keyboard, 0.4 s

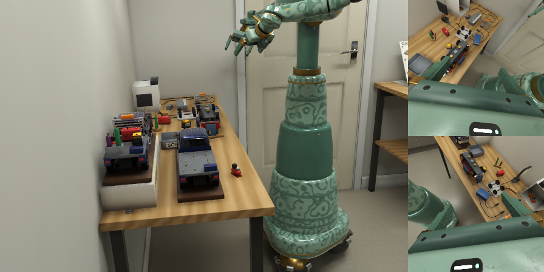R 165 235 2056, -41 62 -67, -91 -29 28, 110. L 176 186 1587, -36 65 67, 88 1 47, 110. Base. Camera 1348, -2 33 94, 100 6 0

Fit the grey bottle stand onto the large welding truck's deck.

B 63 -3 -3.6
